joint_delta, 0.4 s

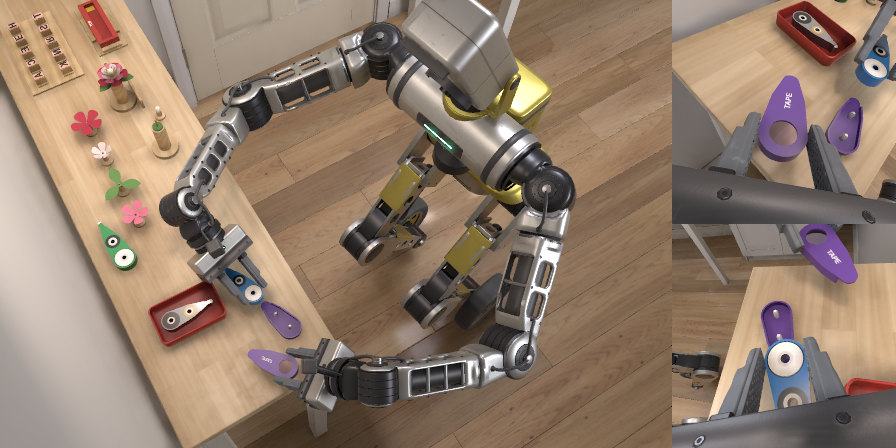R joints 78 24 -63 62 -66 80 -63, 555 -37 69, -8 76 -64, 99 11 1, 37. L joints 60 31 -35 78 -97 75 -35, 599 122 71, 35 -71 -62, -90 -44 0, 44. Torso joints 242. Base. Camera 756 411 1272, -31 -33 -89, -75 67 1

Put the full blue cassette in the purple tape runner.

R493444479527471439564494 L500500500500500500500490 B500500500
